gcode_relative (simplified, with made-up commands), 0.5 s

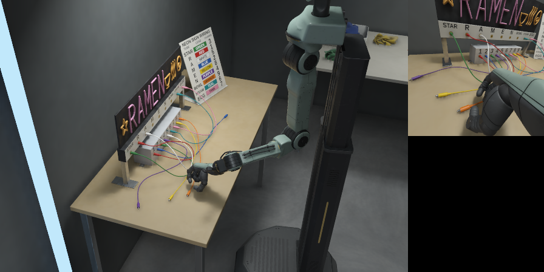R 503 163 881, 40 28 -87, 62 -78 4, 16, tips 22 32 129, 23 81 130, 8 53 89, -14 49 79. Base. Camera 230 1709 2305, 11 -80 -59, -99 -14 0

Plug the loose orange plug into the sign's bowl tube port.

G91 G1 X12.4 Y13.0 Z-17.6 A0.5 B0.1 C0.5 S15.6
